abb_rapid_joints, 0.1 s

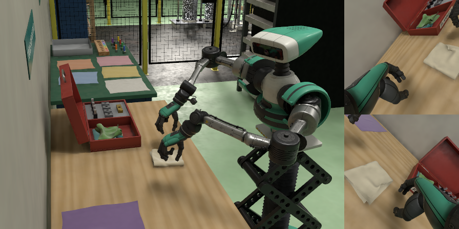R joints 109 65 -111 123 -125 57 -118, 499 -194 88, 0 0 -100, 99 14 0, 44, tips 15 18 124, 24 76 126, 6 76 125, -10 40 66, -21 39 59. L joints 87 49 -79 103 65 -62 32, 565 116 122, 0 -1 -100, -90 44 0, 28, tips 15 -25 125, 24 -68 126, 6 -68 125, -10 -40 66, -21 -39 60. Torso joints 233. Base. Camera 955 1486 951, -25 -88 -41, -96 26 2
T_ROB_R: MoveAbsJ [109.4,65.2,-111.1,122.6,-124.6,56.9,-118.2], vmax, fine, tool0;
T_ROB_R: g_MoveTo 43.8;
T_ROB_R: Set_thumb [15.0,17.5,124.4];
T_ROB_R: Set_index [24.1,76.3,125.6];
T_ROB_R: Set_middle [6.2,76.3,125.1];
T_ROB_R: Set_ring [-9.8,40.2,65.7];
T_ROB_R: Set_little [-21.5,39.4,59.1];
T_ROB_L: MoveAbsJ [86.5,49.0,-78.5,103.5,65.4,-61.8,31.8], vmax, fine, tool0;
T_ROB_L: g_MoveTo 28.0;
T_ROB_L: Set_thumb [14.9,-25.2,124.6];
T_ROB_L: Set_index [23.7,-68.2,125.5];
T_ROB_L: Set_middle [5.9,-68.3,125.3];
T_ROB_L: Set_ring [-9.9,-40.1,66.4];
T_ROB_L: Set_little [-20.8,-38.8,59.6];
Set_torso [233.4];
Set_base [0.0,0.0,0.0];

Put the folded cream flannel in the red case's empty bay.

T_ROB_R: MoveAbsJ [109.3,65.2,-111.1,122.5,-124.7,56.8,-118.1], vmax, fine, tool0;
T_ROB_R: g_MoveTo 43.9;
T_ROB_R: Set_thumb [15.1,17.3,124.4];
T_ROB_R: Set_index [24.1,75.9,125.6];
T_ROB_R: Set_middle [6.2,75.9,125.0];
T_ROB_R: Set_ring [-9.9,40.1,65.7];
T_ROB_R: Set_little [-21.2,39.0,58.3];
T_ROB_L: MoveAbsJ [87.2,49.6,-78.5,103.8,61.6,-65.4,40.0], vmax, fine, tool0;
T_ROB_L: g_MoveTo 28.3;
T_ROB_L: Set_thumb [15.0,-25.1,124.7];
T_ROB_L: Set_index [23.7,-68.4,125.6];
T_ROB_L: Set_middle [5.9,-68.5,125.4];
T_ROB_L: Set_ring [-9.9,-39.5,66.0];
T_ROB_L: Set_little [-21.2,-39.3,59.2];
